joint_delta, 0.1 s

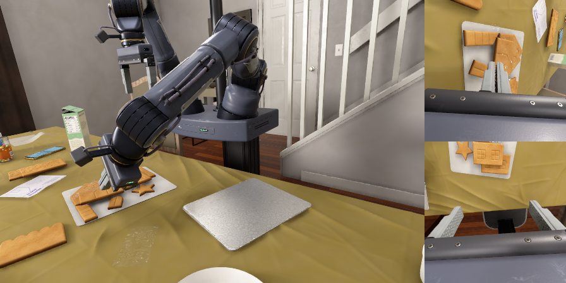R joints -39 41 1 78 -16 75 47, 441 63 261, 0 0 -100, 0 -100 0, 110. L joints 20 67 14 51 15 66 -30, 649 173 73, 7 -73 -68, -19 -68 70, 2. Torso joints 478. Camera 883 708 312, -72 -63 -29, -63 77 -7

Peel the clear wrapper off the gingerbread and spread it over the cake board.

L483455502525502510529498
